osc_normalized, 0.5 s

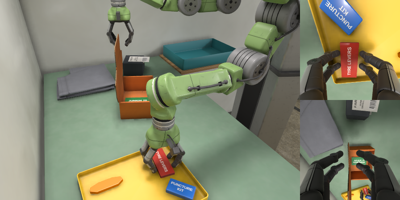R 511 -144 237, 0 0 -100, -100 1 0, 31, tips 18 -24 146, 18 24 147, -18 24 147, -18 -24 147. L 371 355 19, 0 0 -100, 96 26 0, 47, tips 19 31 147, 18 -32 146, -18 -32 146, -18 32 146. Base. Camera 427 812 540, -4 -84 -54, -100 5 0

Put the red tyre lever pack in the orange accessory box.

[0.000, 0.000, 0.000, 0.000, 0.000, 0.000, 0.49, 0.000, 0.000, 0.000, 0.000, 0.000, 0.000, 0.000, 0.000, 0.000, 0.000, 0.000, 0.000, 0.000, 0.000, 0.000, 0.000, 0.000, 0.000, 0.56, 0.000, -0.028, 0.002, 0.000, 0.008, 0.001, 0.000, 0.002, 0.001, 0.000, -0.011, 0.000, 0.000, 0.000, 0.000]
